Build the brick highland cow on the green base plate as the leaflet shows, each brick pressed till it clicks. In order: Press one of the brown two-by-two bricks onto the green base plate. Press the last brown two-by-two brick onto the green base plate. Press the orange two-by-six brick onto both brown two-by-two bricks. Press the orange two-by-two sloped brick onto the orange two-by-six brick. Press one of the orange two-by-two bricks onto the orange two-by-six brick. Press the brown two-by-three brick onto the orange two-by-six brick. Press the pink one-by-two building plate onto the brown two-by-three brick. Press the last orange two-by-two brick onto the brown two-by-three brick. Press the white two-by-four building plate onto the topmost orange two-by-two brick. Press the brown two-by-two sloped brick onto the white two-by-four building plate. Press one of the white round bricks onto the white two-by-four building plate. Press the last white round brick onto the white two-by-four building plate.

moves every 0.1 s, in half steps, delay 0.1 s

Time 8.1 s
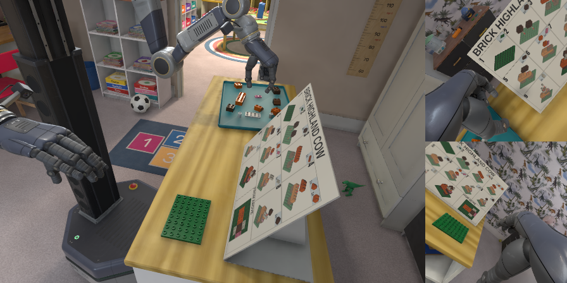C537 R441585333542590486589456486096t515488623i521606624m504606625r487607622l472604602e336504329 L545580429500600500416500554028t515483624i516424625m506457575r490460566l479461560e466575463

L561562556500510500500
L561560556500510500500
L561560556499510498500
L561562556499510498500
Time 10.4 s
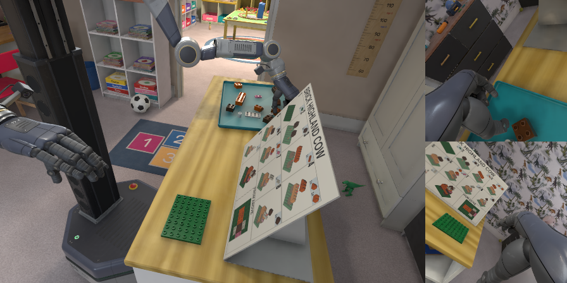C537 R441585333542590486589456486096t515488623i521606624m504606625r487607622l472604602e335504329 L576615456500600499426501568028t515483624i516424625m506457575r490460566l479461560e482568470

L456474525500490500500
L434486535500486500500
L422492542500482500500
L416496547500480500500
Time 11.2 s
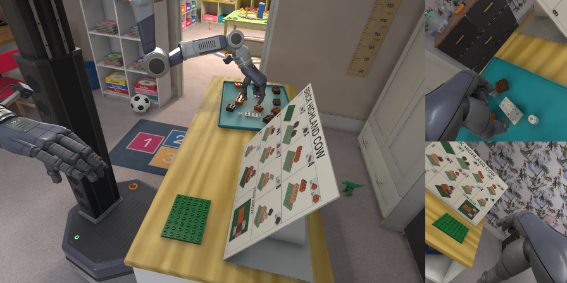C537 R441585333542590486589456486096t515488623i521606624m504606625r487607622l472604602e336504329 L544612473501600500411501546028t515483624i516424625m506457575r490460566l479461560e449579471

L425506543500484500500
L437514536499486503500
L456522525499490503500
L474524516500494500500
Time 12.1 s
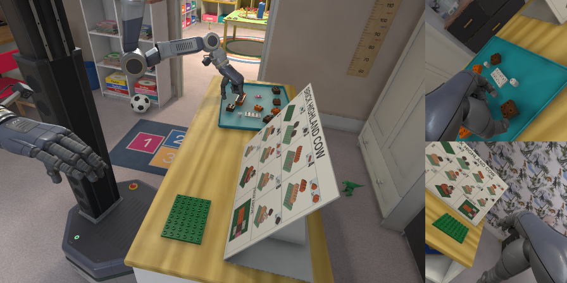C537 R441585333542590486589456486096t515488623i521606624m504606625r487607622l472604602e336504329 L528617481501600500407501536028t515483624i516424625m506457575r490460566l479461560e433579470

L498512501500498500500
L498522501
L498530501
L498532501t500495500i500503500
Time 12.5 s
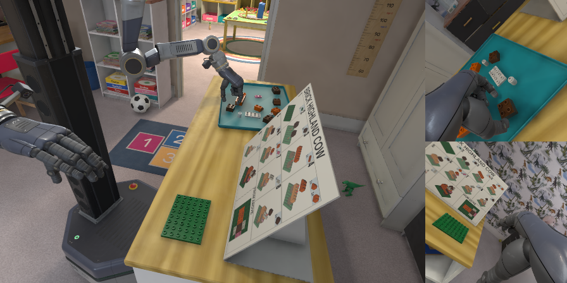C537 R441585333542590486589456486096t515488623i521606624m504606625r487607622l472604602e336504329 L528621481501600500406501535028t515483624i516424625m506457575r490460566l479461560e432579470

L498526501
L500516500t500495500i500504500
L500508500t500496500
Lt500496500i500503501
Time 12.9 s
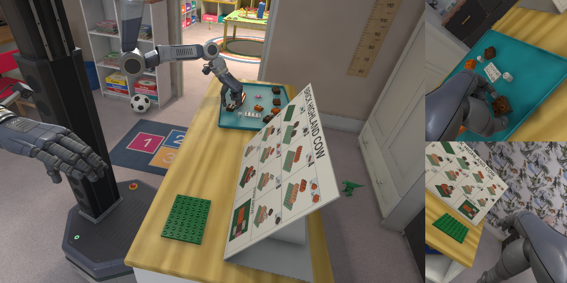C537 R441585333542590486589456486096t515488623i521606624m504606625r487607622l472604602e336504329 L528625481501600500406501535021t515478624i516428625m506457575r490460566l479461560e432579470

Lt500496500i500503501
Lt500496500i500504500
Lt500496500i500506500
L499496503t499500500i500502500
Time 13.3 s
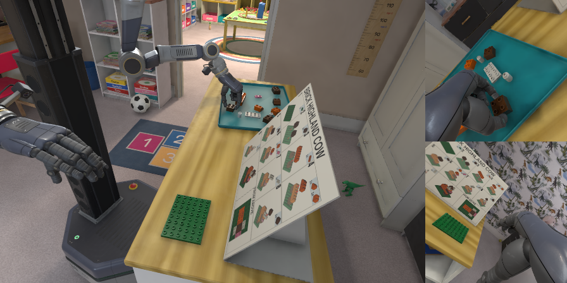C537 R441585333542590486589456486096t515488623i521606624m504606625r487607622l472604602e336504329 L528625481501600500406501535016t515474625i516430626m506457575r490460566l479461560e432579470

L499482503t500493498i500509498m500500499r500500499l500500499
L499462503t501485495i501516495m500500497r500500497l500500497
L498444501t502479494i502520494
L498434501m500500497r500500497
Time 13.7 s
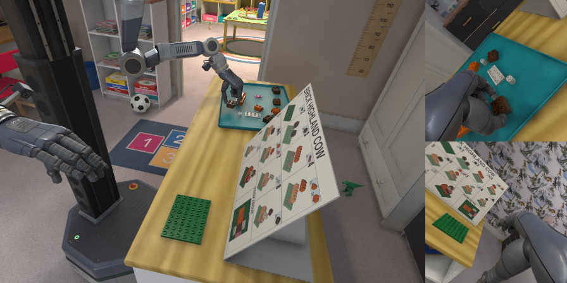C537 R441585333542590486589456486096t515488623i521606624m504606625r487607622l472604602e336504329 L528617481501600500406501535014t515474624i515433625m506456572r490460564l479461558e433579470

L499434503499500503500m500500497r500500497l501499497
L499438503t502480494i503519494m500500497
L501448502m500500497r500500497
L501460502m500500497r500500497l500500498
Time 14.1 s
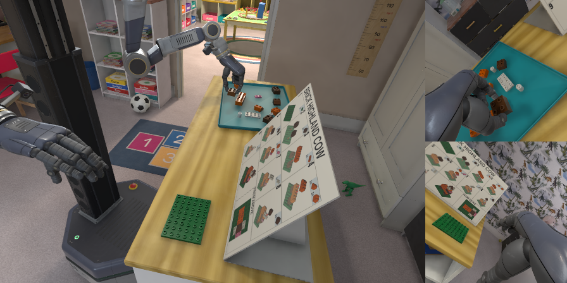C537 R441585333542590486589456486096t515488623i521606624m504606625r487607622l472604602e336504329 L528604481500600500406500535014t515473624i515432625m506456569r490460561l479460555e437579470

L498478501500500500500
Lm500500497r500499497l500500498
hold
Lt501480494m500500497l500499498
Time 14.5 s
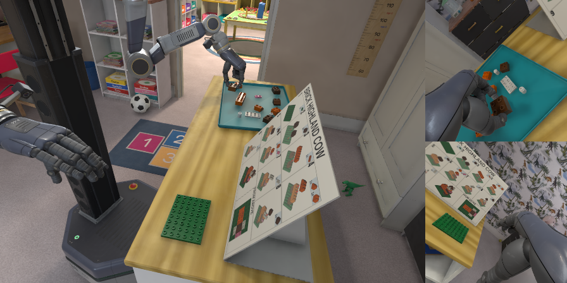C537 R441585333542590486589456486096t515488623i521606624m504606625r487607622l472604602e336504329 L528601481500600500406500535014t515473624i515432625m506456565r490459557l479460552e438579470

hold
Lm500499498r500499499
R499504503 L499504503
R498516501e500518500 L499518503e500518500
R498532501e500534500 L498534501r499499499l500499499e500536500
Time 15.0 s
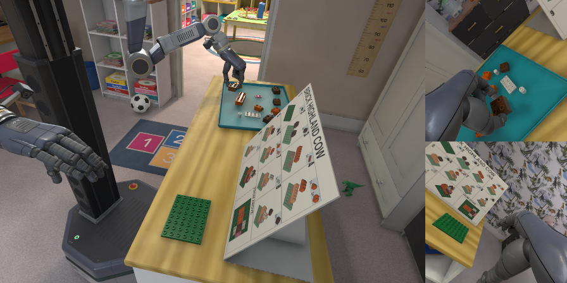C537 R441586333542590486589456486096t515488623i521606624m504606625r487607622l472604602e336506329 L528602481500600500406500535014t515473624i515432625m506455563r490458557l478459551e438581470

R499540503e500542500 L498540501e500544500
R501536502e500538500 L499536503e502540499
R501524502e500526500 L499524503e502528499
Re500510500 L500508500
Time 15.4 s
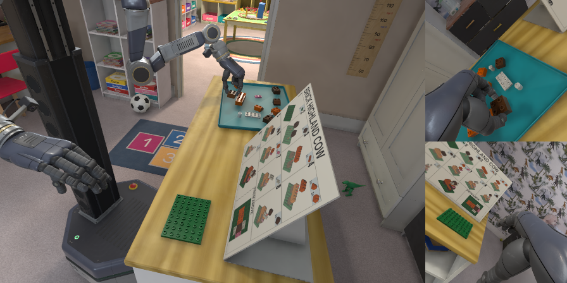C537 R441594333542590486589456486096t515488623i521606624m504606625r487607622l472604602e336514329 L528611481500600500406500535014t515473624i515432625m506455563r490457556l478458550e439589470

R496500502
hold
hold
hold
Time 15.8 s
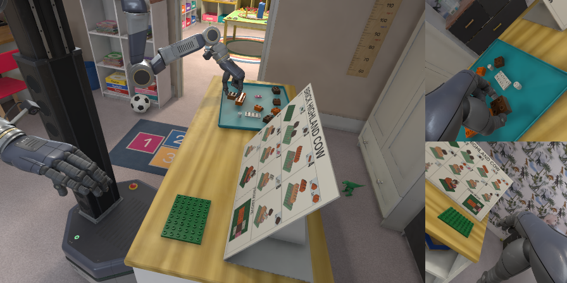C537 R441595333542590486589456486096t515488623i521606624m504606625r487607622l472604602e335514329 L528611481500600500406500535014t515473624i515432625m506455563r490457556l478458550e439589470

L494492487
L491484469500498500500
L485488445
L478496424500498500500
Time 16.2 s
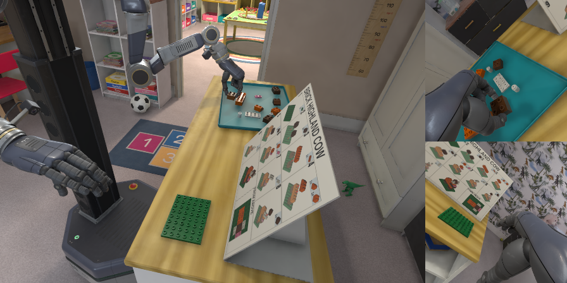C537 R441595333542590486589456486096t515488623i521606624m504606625r487607622l472604602e335514329 L527609476500600500406500534014t515473624i515432625m506455563r490457556l478458550e435589471

L473500407500496500500
L472502399
L472504394497496499500
L472504394497496499500
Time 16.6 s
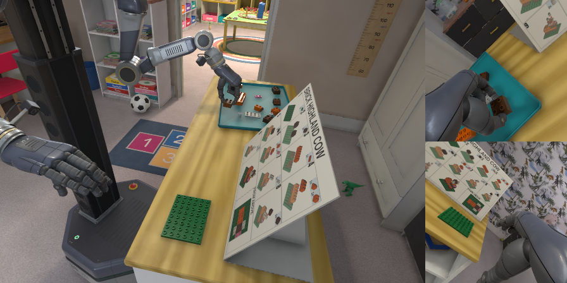C537 R441595333542590486589456486096t515488623i521606624m504606625r487607622l472604602e335514329 L522609455500600500405500532014t515473624i515432625m506455563r490457556l478458550e427588475

L472504394498496501500
L473504396498496501500
L475504396500496500500
L472504394500496500500
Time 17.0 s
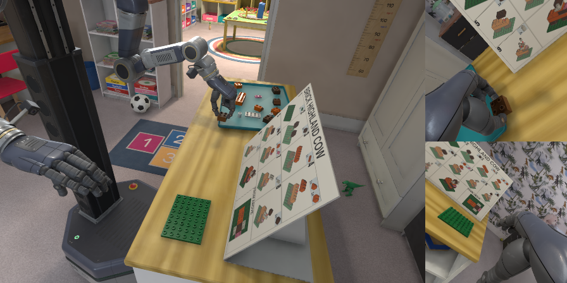C537 R441595333542590486589456486096t515488623i521606624m504606625r487607622l472604602e335514329 L516610431500600500404500529014t515473624i515432625m506455563r490457556l478458550e430588478

L472502394497496499500
L473502396497496499500
L473504396498496501500
L472504394498496501500
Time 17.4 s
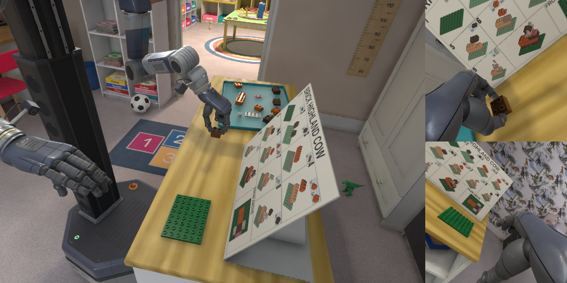C537 R441595333542590486589456486096t515488623i521606624m504606625r487607622l472604602e335514329 L510611407501600500404501526014t515473624i515432625m506455563r490457556l478458550e443589473

L472504394500496500500
L473502396500496500500e572488439
L473502396498496501500e567480432
L473502396498496501500
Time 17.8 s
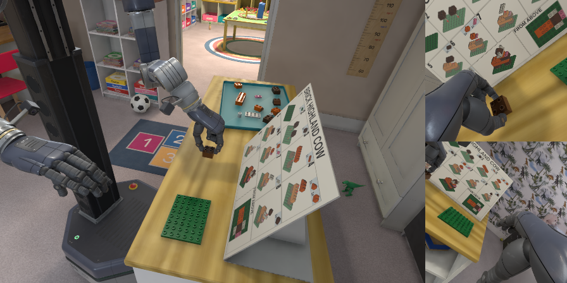C537 R441595333542590486589456486096t515488623i521606624m504606625r487607622l472604602e335514329 L504612383501600500403501523014t515473624i515432625m506455563r490457556l478458550e458586459

L471504397
L472506399498498501500
L475512406498496501500
L479522422
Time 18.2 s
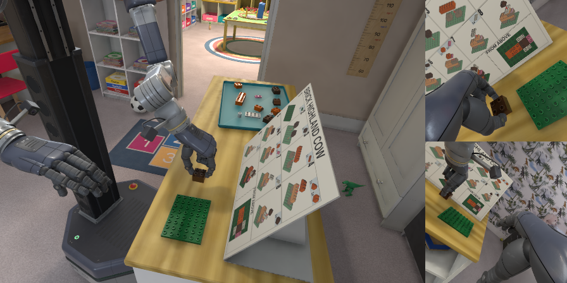C537 R441595333542590486589456486096t515488623i521606624m504606625r487607622l472604602e335514329 L498614360501600500402501521014t515473624i515432625m506455563r490457556l478458550e465579441

L486532452
L492534477
L498522494
L500506500
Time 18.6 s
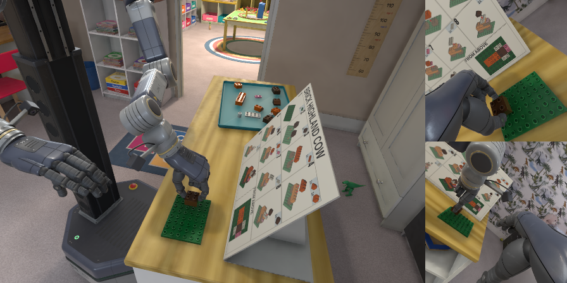C537 R441595333542590486589456486096t515488623i521606624m504606625r487607622l472604602e335514329 L495621350500600500402500520014t515473624i515432625m506455563r490457556l478458550e464575435

L499500503500498500500
L499498503
hold
hold
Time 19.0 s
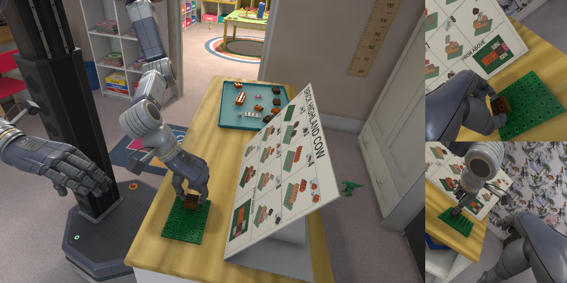C537 R441595333542590486589456486096t515488623i521606624m504606625r487607622l472604602e335514329 L495621350500600500402500519014t515473624i515432625m506455563r490457556l478458550e464575434

hold
hold
L500498504
hold
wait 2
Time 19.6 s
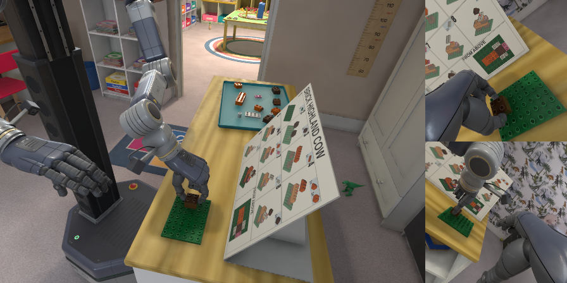C537 R441595333542590486589456486096t515488623i521606624m504606625r487607622l472604602e335514329 L495621350500600500402500519014t515473624i515432625m506455563r490457556l478458550e464575435

L498506505
L496514506497500499500
L495512504
L499506503
L499504503
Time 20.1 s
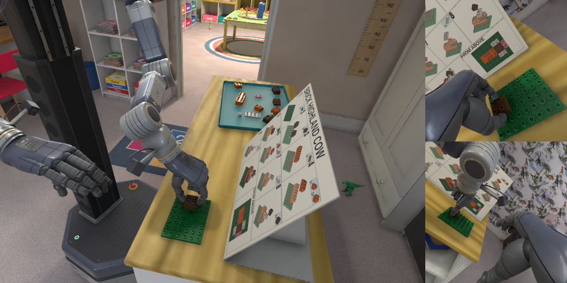C537 R441595333542590486589456486096t515488623i521606624m504606625r487607622l472604602e335514329 L495623351501600499402501519014t515473624i515432625m506455563r490457556l478458550e464576436

L499504503
hold
hold
L499506503t501477492i504523492
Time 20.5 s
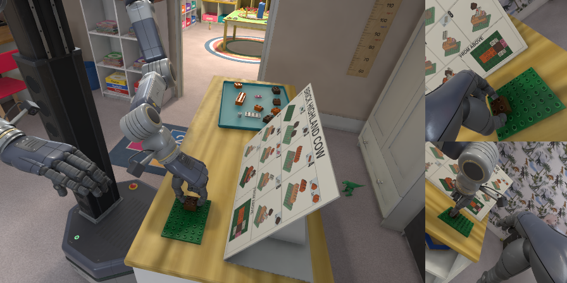C537 R441595333542590486589456486096t515488623i521606624m504606625r487607622l472604602e335514329 L495624351501600499402501519014t514473624i515432625m506455563r490457556l478458550e464576436

L499512503t502470489i505530488
L499518503t503469488i506531487
L499520503
L500522504i499530487
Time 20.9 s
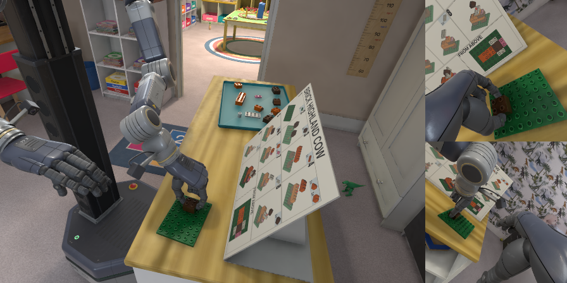C537 R441595333542590486589456486096t515488623i521606624m504606625r487607622l472604602e335514329 L494625350501600498402502519013t511473624i516433625m506455563r490457556l478458550e464576435

L501528508t507469488i504530488
hold
hold
hold
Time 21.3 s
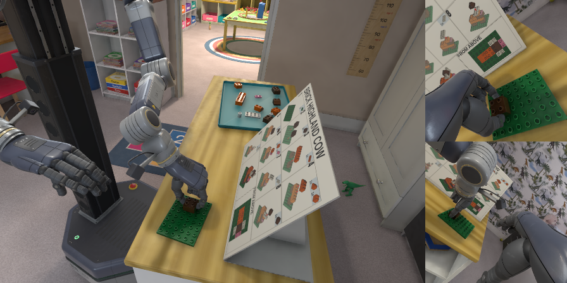C537 R441594333542590486589456486096t515488623i521606624m504606625r487607622l472604602e335514329 L495625350502600498402502519013t512473623i518434625m506455563r490457556l478458550e464576435

hold
L501518506t504476493i501523492
L499510507t502492498i500508498
L501506506t500501500i500499500
L501502506t500502500i501498500
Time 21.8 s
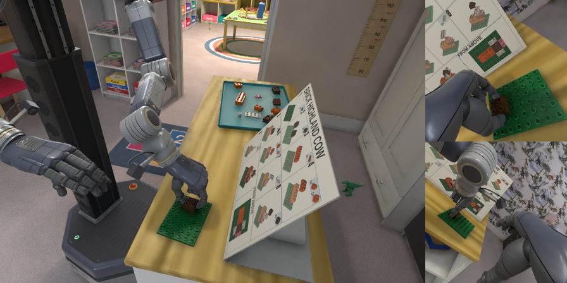C537 R441595333542590486589456486096t515488623i521606624m504606625r487607622l472604602e335514329 L495625350501600498402501519014t512474623i517433625m506455563r490457556l478458550e464576435

L499502507t500503500i501497500
Lt500503500i501496500
Lt502507500i499493500m500501505r500500503l501502504
Lt502506501i498491501m500502507r500501504l500501503
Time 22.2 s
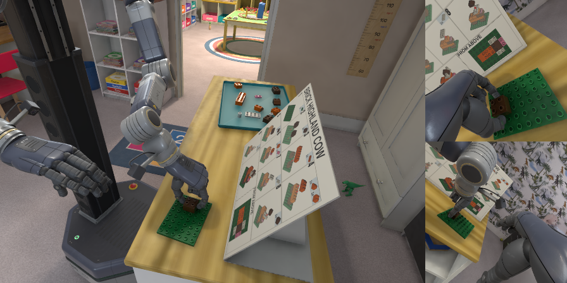C537 R441595333542590486589456486096t515488623i521606624m504606625r487607622l472604602e335514329 L495625350501600499402501519020t512477623i519430625m506455563r490457556l478458550e464576436

L499496503t502504501i496491501m500501509r500502507l501502506
L501476502i497493500m500500506r500501504l500501502
L502454506500502500500t501500500i498501499m500499504r500500504l501502503
L508442523500504500500t501500500i500504500r500500502l501501503
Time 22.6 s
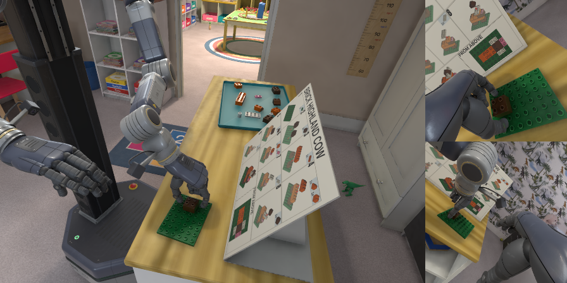C537 R441595333542590486589456486096t515488623i521606624m504606625r487607622l472604602e335514329 L495622351501600499402501519029t514482624i515420626m506457572r490459562l478460556e464576436

L517440545500504500500m500500502r500500502
L529454568500508500500m500500501r500500502
L537476586500510500500i500501500r500500502l500500501
L541490596500512500500
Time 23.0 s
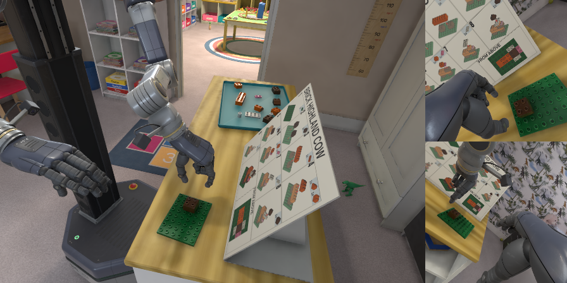C537 R441595333542590486589456486096t515488623i521606624m504606625r487607622l472604602e335514329 L500611362501600499403501524027t515482624i515424626m506457574r490459565l479461559e464582447

L544498597500512500500r500501501
L541500596502512499500
L541500596502512499500
L543500595500512500500
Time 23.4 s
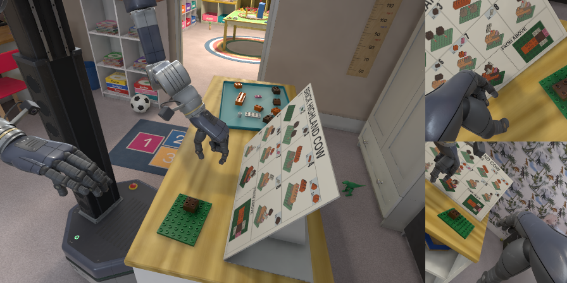C537 R441595333542590486589456486096t515488623i521606624m504606625r487607622l472604602e335514329 L509610383501600499406501533027t515482624i515424626m506457574r490460566l478461559e456587463

L541502596500512500500
L542502597502512499500
L544500597502512499500
L547500593500512500500
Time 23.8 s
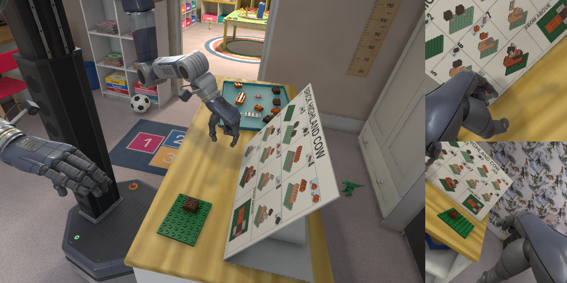C537 R441595333542590486589456486096t515488623i521606624m504606625r487607622l472604602e335514329 L519611404500600499409501542027t515482624i515424626m506457574r490460566l478461559e447589471

L552500591500512500500
L558500588502512499500
L561500585502512499500
L565500581500512500500
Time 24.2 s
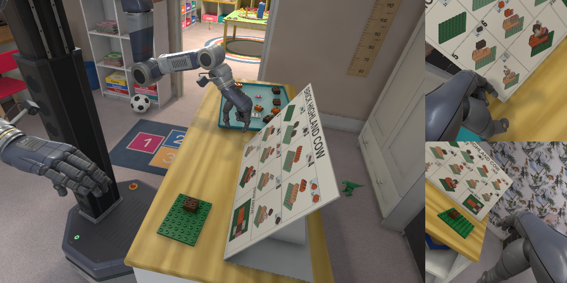C537 R441595333542590486589456486096t515488623i521606624m504606625r487607622l472604602e335514329 L531611423500600499413500550027t515482624i515424626m506457574r490460566l478461559e447589472

L569500579500512500500
L572500576500512500500
L571500574500512500500e561488511
L572500576501512497500e564486518
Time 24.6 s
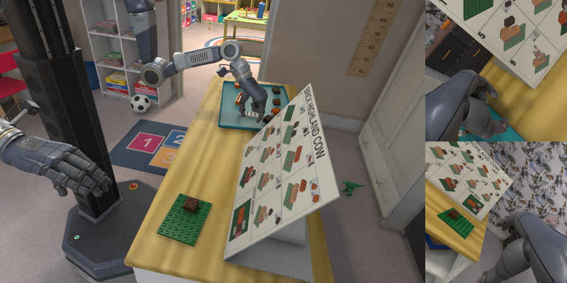C537 R441595333542590486589456486096t515488623i521606624m504606625r487607622l472604602e335514329 L547611440500600499418500558027t515482624i515424626m506457574r490460566l478461559e459587472

L569500575501512497500
L563504566500510500500
L555510557500508500500
L537518541502506499500
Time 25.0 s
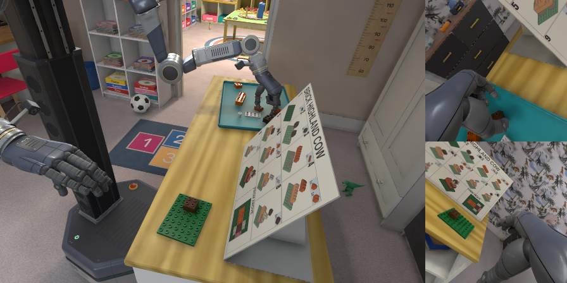C537 R441595333542590486589456486096t515488623i521606624m504606625r487607622l472604602e335514329 L562612455500600499423500564027t515482624i515424626m506457574r490460566l478461559e472583476

L522522525501504497500
L509516511
L499504503500500500500
L498498501
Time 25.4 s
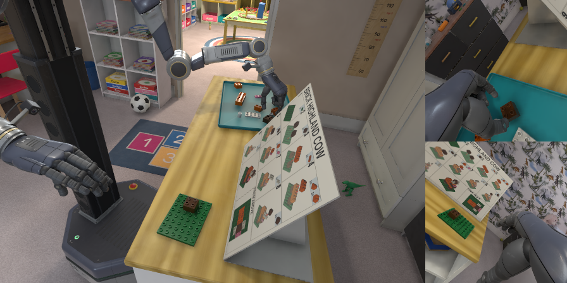C537 R441595333542590486589456486096t515488623i521606624m504606625r487607622l472604602e335514329 L566616460500600499425501566027t515482624i515424626m506457574r490460566l478461559e474582477

hold
L500502500
L500514500
L498528501
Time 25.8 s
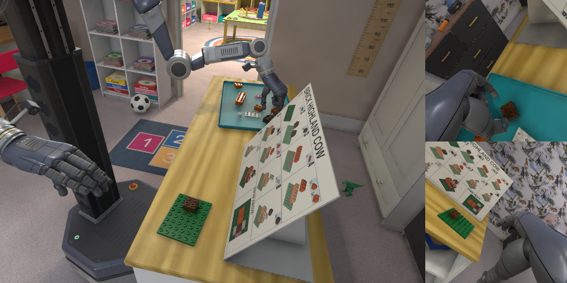C537 R441595333542590486589456486096t515488623i521606624m504606625r487607622l472604602e335514329 L566616460500600500425500566027t515482624i515424626m506457574r490460566l478461559e474582477

L498534501
L500532500t500496500i500505500
L498524501t500495500i500506500
L498516501i500506500
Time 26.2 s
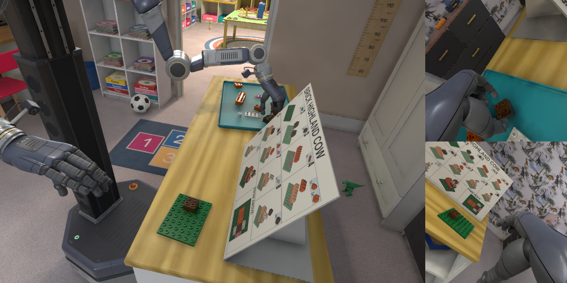C537 R441595333542590486589456486096t515488623i521606624m504606625r487607622l472604602e335514329 L566623460500600500425500566024t515481624i515426626m506457574r490460566l478461559e473582476

L499508503t500496500i500506500
Lt500496500i500506500
Lt500496500i500507500
Lt500499500i500503499
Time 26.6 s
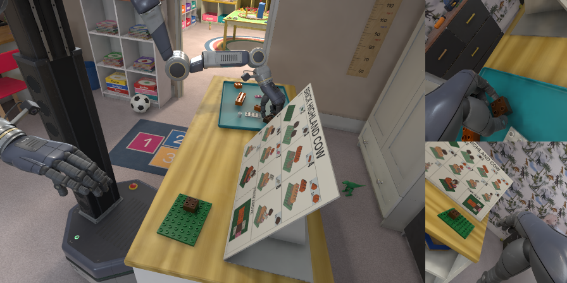C537 R441595333542590486589456486096t515488623i521606624m504606625r487607622l472604602e335514329 L566625460500600500425500566017t515477625i515432626m506457574r490460566l478461559e473582476

Lt501492498i501510497m500500499r500500499
L498500501t502484496i503516495m500500497r500500497l501499498
L497500499t502478494i503519494
L497500499t502479494m500500497r500500497l501499497
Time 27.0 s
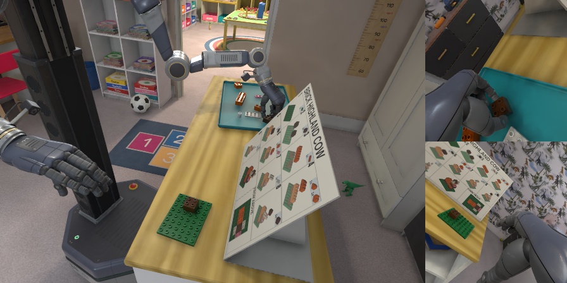C537 R441595333542590486589456486096t515488623i521606624m504606625r487607622l472604602e335514329 L566625460500600500425500566015t515476624i515435625m506456572r490460564l479461558e473583476

Li503520493m500500497r500500497
Lm500500497l501500498
Lm500500497r500500497l500500498
hold
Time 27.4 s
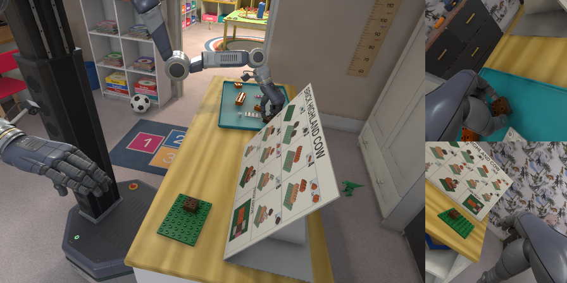C537 R441595333542590486589456486096t515488623i521606624m504606625r487607622l472604602e335514329 L566625460500600500425500566015t515475624i516435625m507456569r490460561l479460555e473583476

L498490501m500500497r500499497l500500498
L498472501
L494452496m500500497r500499497l500499498
L484436487500498500500
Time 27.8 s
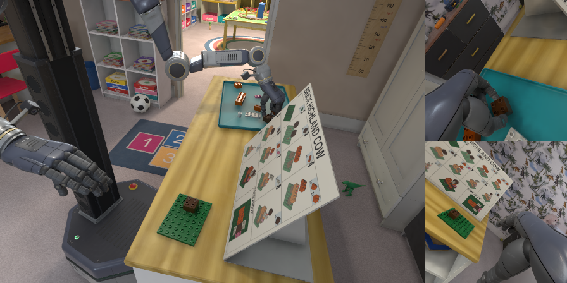C537 R441595333542590486589456486096t515488623i521606624m504606625r487607622l472604602e335514329 L566621460500600500425500566015t515475624i516435625m507456566r490459558l479460553e473582476

L467438469500496500500m500499498r500499498
L447454447500494500500
L432474433500492500500m500499498r500499499l500499499
L426488429500492500500
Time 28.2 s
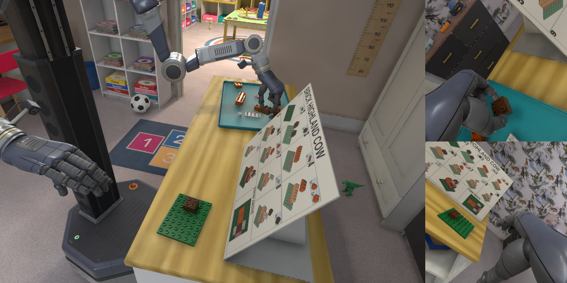C537 R441595333542590486589456486096t515488623i521606624m504606625r487607622l472604602e335514329 L557610451501600500423501563015t515475624i516435625m507455564r490458557l478459552e465586473

L425496428498492501500
L425500428498492501500
L427500427501492502500
L429500426501492502500
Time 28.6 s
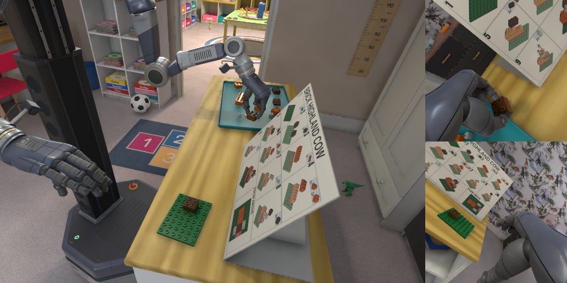C537 R441595333542590486589456486096t515488623i521606624m504606625r487607622l472604602e335514329 L541609434501600500419501558015t515475624i516435625m507455562r490458556l478458551e452589472

L432500423498494501500
L435498419498494501500
L439498415498492501500
L447500412500492500500
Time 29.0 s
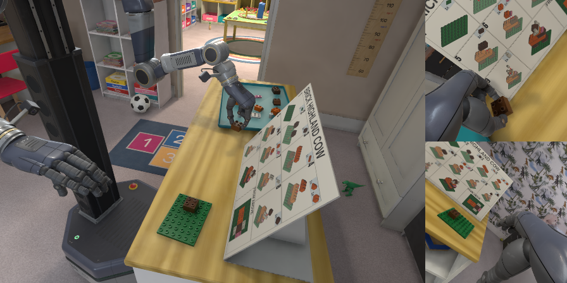C537 R441595333542590486589456486096t515488623i521606624m504606625r487607622l472604602e335514329 L526609416500600500416500554015t515475624i516435625m507455562r490458556l478458551e446589472

L452500409500492500500
L458500407498492501500
L460498406498492501500
L458498407498492501500
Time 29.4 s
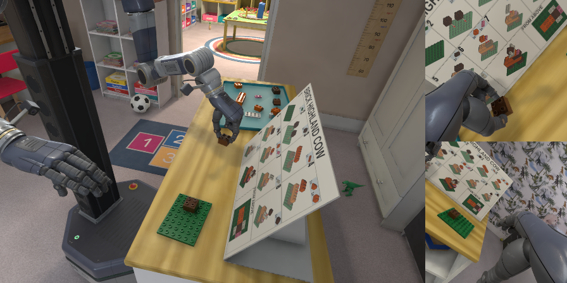C537 R441595333542590486589456486096t515488623i521606624m504606625r487607622l472604602e335514329 L516609396500600500412500548015t515475624i516435625m507455562r490458556l478458551e454588467

L458498407498492501500
L458498407498490501500
L460498406498490501500
L460498406500492500500
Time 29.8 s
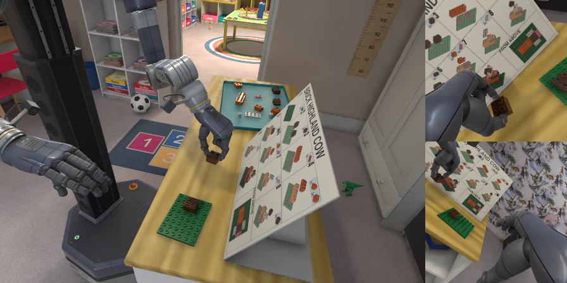C537 R441595333542590486589456486096t515488623i521606624m504606625r487607622l472604602e335514329 L507609374500600499409500542015t515475624i516435625m507455562r490458556l478458551e463585455

L458498407500492500500e533464425
L457496405498492501500
L460500408497492499500
L459508409497492499500
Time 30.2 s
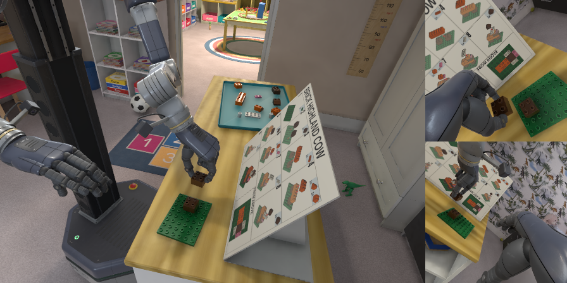C537 R441595333542590486589456486096t515488623i521606624m504606625r487607622l472604602e335514329 L498609352500600499407500536015t515475624i516435625m507455562r490458556l478458551e467576437

L463522420498494501500
L471538438498496501500
L483548461500496500500t503480494r499499500
L493546483
